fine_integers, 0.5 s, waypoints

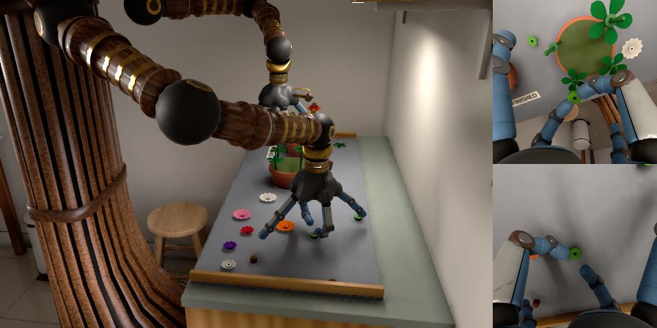R 648 -182 876, 0 0 -100, 45 -89 0, 31, tips 0 -26 163, 145 0 158, 0 25 163, -146 0 158. L 524 186 1007, 0 0 -100, 35 -94 0, 18, tips 0 18 162, 121 0 174, -1 -19 163, -121 0 174. Base. Camera 631 -1174 1511, -15 90 -41, 99 15 -3
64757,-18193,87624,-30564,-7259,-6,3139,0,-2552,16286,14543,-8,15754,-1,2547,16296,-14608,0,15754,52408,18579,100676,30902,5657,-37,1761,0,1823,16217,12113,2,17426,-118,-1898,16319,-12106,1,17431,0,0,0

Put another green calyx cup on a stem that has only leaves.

64757,-18157,85909,-30569,-7257,-3,3074,0,-2496,16241,14498,-9,15808,-1,2472,16259,-14613,0,15775,52314,18577,99897,30926,5680,-18,351,0,1524,16034,12186,1,17407,-18,-1398,15919,-12180,1,17412,-34,-9,-1
